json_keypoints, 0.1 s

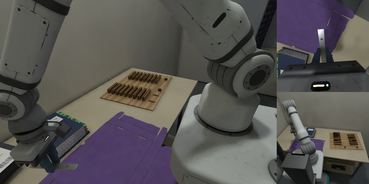R 468 323 150, -3 -1 -100, -38 93 0, 17. Base. Camera 123 434 535, 40 -76 -51, -89 -45 -3
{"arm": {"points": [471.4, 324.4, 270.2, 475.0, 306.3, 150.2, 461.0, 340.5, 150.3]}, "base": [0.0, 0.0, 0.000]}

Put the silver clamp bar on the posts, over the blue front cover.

{"arm": {"points": [526.2, 315.1, 264.9, 527.3, 304.8, 145.0, 521.9, 324.4, 144.9]}, "base": [0.2, 0.0, 0.000]}
